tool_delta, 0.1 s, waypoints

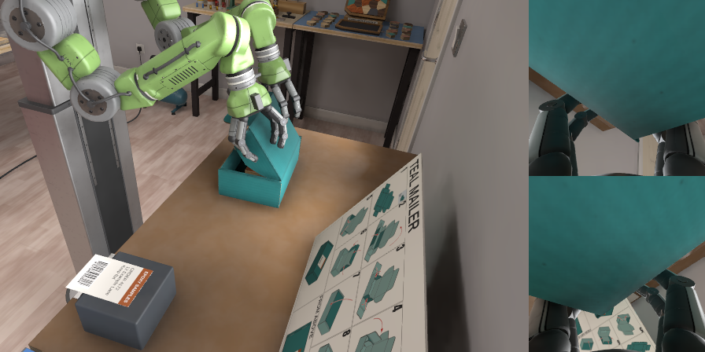R 26 443 738, 34 93 -11, 81 -24 53, 55, tips 19 -35 146, 18 37 147, -18 35 147, -18 -35 146. L 82 444 926, 34 94 -9, -39 23 89, 55, tips 19 35 146, 18 -37 147, -18 -35 146, -18 35 147. Base. Camera 593, 4 58 82, 100 -6 0

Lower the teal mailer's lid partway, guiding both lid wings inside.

R520480513487485495485t499501500i500498499m500500500r500501500 L519521513513485505486t499499501i500502499m500500500r500500500 B500500500
